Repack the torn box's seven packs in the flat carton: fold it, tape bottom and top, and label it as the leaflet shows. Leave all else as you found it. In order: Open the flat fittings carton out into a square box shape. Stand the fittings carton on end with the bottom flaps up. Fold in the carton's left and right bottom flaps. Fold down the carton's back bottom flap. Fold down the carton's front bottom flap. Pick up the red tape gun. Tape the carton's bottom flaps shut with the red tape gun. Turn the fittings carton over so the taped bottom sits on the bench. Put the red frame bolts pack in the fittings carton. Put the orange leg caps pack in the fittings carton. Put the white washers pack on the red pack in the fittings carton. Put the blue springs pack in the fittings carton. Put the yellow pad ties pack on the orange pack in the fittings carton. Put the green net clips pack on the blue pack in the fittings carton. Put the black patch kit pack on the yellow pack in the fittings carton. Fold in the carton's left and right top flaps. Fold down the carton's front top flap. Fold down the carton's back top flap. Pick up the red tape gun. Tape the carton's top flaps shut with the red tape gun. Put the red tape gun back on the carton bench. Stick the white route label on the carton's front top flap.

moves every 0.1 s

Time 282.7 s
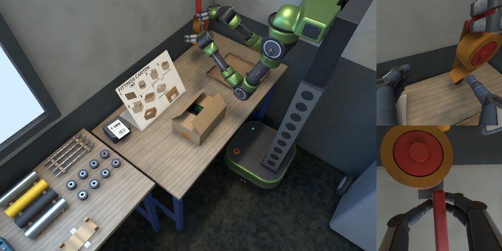C554 R519746641418542539456498410016t500482644i512516646m488514646e627772593 L513764611452550572586512550107t500563645i512439647m488439647e582778514

R502485499t500524489i500477489m500479491
hold
hold
hold
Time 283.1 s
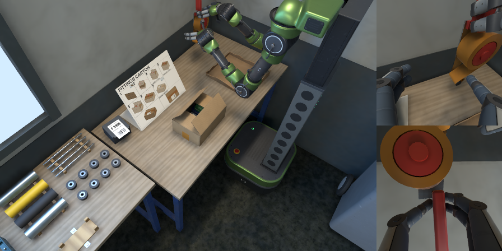C554 R519743641418542539456498410016t500481644i512515645m488514646e628768593 L513761611452550572586512550107t500563645i512439647m488439647e582773513

hold
B499502500
B498506500
B495512500
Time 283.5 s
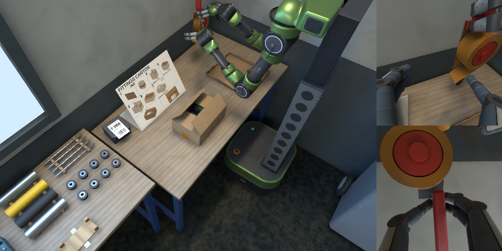C554 R519743641418542539456498410016t500481644i512515645m488514646e627768592 L513761611452550572586512550107t500563645i512439647m488439647e582773513

B493518500
B490524500
B488530500
B486536500
